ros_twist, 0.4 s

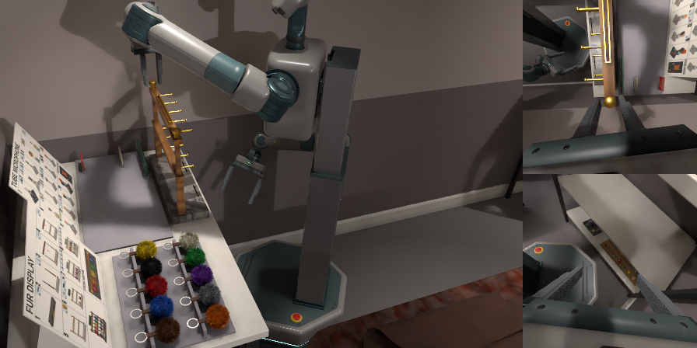R 261 -66 641, 24 55 -80, 96 -22 14, 128. L 588 -14 1141, 0 -1 -100, 76 65 0, 42. Base. Camera -170 1527 1828, 17 -82 -54, -97 -23 5

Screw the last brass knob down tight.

right_twist: {linear: {x: -0.001, y: 0.001, z: 0.000}, angular: {x: 0.00, y: 0.00, z: 0.00}}
right_gripper: {position: 0.128}
left_twist: {linear: {x: -0.001, y: 0.001, z: 0.001}, angular: {x: 0.00, y: -0.02, z: 1.81}}
left_gripper: {position: 0.042}
cmd_vel: {linear: {x: 0.000, y: 0.000}, angular: {z: 0.000}}
